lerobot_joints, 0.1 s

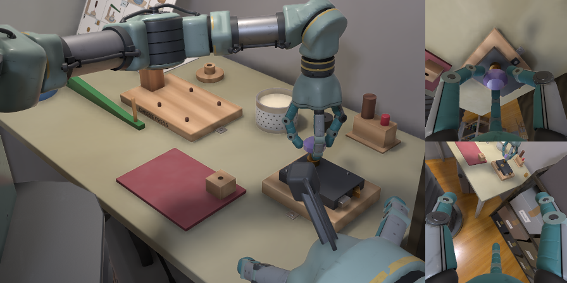R joints 60 46 -31 126 -113 98 -118, 429 -106 1062, 19 74 -65, 95 -30 -6, 142, tips 0 -82 147, 71 41 147, -71 41 147. L joints 69 48 -62 59 -140 113 -9, 576 443 830, 0 -9 -100, 94 35 -3, 45, tips 0 30 145, 26 -16 145, -26 -16 146. Torso joints 316. Base. Camera 285 -449 1448, 9 83 -55, 99 -13 -4
{"right_j1.pos": 60.5, "right_j2.pos": 45.9, "right_j3.pos": -30.9, "right_j4.pos": 126.5, "right_j5.pos": -112.6, "right_j6.pos": 97.7, "right_j7.pos": -118.3, "right_grip.pos": 100, "right_thumb_x.pos": 0.0, "right_thumb_y.pos": -81.8, "right_thumb_z.pos": 146.7, "right_index_x.pos": 70.7, "right_index_y.pos": 40.8, "right_index_z.pos": 146.7, "right_middle_x.pos": -70.7, "right_middle_y.pos": 40.8, "right_middle_z.pos": 146.7, "left_j1.pos": 69.4, "left_j2.pos": 48.2, "left_j3.pos": -62.0, "left_j4.pos": 59.2, "left_j5.pos": -139.6, "left_j6.pos": 112.7, "left_j7.pos": -8.7, "left_grip.pos": 32, "left_thumb_x.pos": 0.0, "left_thumb_y.pos": 29.8, "left_thumb_z.pos": 145.3, "left_index_x.pos": 26.4, "left_index_y.pos": -15.8, "left_index_z.pos": 145.2, "left_middle_x.pos": -26.3, "left_middle_y.pos": -16.2, "left_middle_z.pos": 145.6, "t1.pos": 316.1, "forward.pos": 0.0, "left.pos": 0.0, "turn_left.pos": 0.0}

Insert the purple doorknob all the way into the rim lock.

{"right_j1.pos": 60.4, "right_j2.pos": 45.9, "right_j3.pos": -30.9, "right_j4.pos": 126.5, "right_j5.pos": -112.6, "right_j6.pos": 97.7, "right_j7.pos": -118.3, "right_grip.pos": 100, "right_thumb_x.pos": 0.0, "right_thumb_y.pos": -81.8, "right_thumb_z.pos": 146.7, "right_index_x.pos": 70.7, "right_index_y.pos": 40.8, "right_index_z.pos": 146.8, "right_middle_x.pos": -70.7, "right_middle_y.pos": 40.8, "right_middle_z.pos": 146.8, "left_j1.pos": 70.2, "left_j2.pos": 48.5, "left_j3.pos": -62.3, "left_j4.pos": 60.0, "left_j5.pos": -139.7, "left_j6.pos": 113.7, "left_j7.pos": -8.7, "left_grip.pos": 35, "left_thumb_x.pos": 0.0, "left_thumb_y.pos": 32.9, "left_thumb_z.pos": 146.3, "left_index_x.pos": 27.7, "left_index_y.pos": -16.1, "left_index_z.pos": 145.7, "left_middle_x.pos": -28.4, "left_middle_y.pos": -16.7, "left_middle_z.pos": 146.6, "t1.pos": 316.2, "forward.pos": 0.1, "left.pos": 0.1, "turn_left.pos": 0.0}
